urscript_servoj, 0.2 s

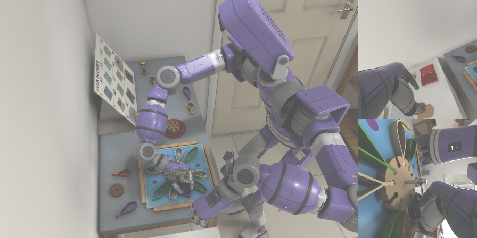R joints 112 12 -115 64 -25 72 13, 452 72 22, -1 68 -74, -100 0 2, 15, tips 15 26 124, 15 67 125, 6 45 63, -10 43 56. L joints 125 75 -84 122 69 -74 50, 498 283 221, 0 1 -100, -100 -1 0, 20, tips 15 -22 124, 15 -71 125, 7 -43 74, -10 -40 66. Torso joints 393. Base. Camera 742 635 1106, -29 -61 -74, -90 43 -1
servoj([1.9533, 0.2161, -2.0152, 1.1220, -0.4442, 1.2564, 0.2243]) # right
rq_move(215) # right
set_thumb([0.015, 0.026, 0.124]) # right
set_index([0.015, 0.067, 0.125]) # right
set_middle([0.006, 0.045, 0.063]) # right
set_ring([-0.010, 0.043, 0.056]) # right
servoj([2.1793, 1.3100, -1.4724, 2.1303, 1.2085, -1.2907, 0.8675]) # left
rq_move(201) # left
set_thumb([0.015, -0.022, 0.124]) # left
set_index([0.015, -0.071, 0.125]) # left
set_middle([0.007, -0.043, 0.074]) # left
set_ring([-0.010, -0.040, 0.066]) # left
set_torso([0.393])
set_base([0.000, 0.000, 0.0000])

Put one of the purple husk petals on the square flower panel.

servoj([1.9489, 0.2238, -2.0129, 1.1295, -0.4469, 1.2495, 0.2150]) # right
rq_move(255) # right
set_thumb([0.016, 0.034, 0.122]) # right
set_index([0.016, 0.059, 0.123]) # right
servoj([2.1799, 1.3093, -1.4719, 2.1296, 1.2092, -1.2916, 0.8674]) # left
rq_move(202) # left
set_middle([0.007, -0.044, 0.074]) # left
set_ring([-0.010, -0.041, 0.065]) # left
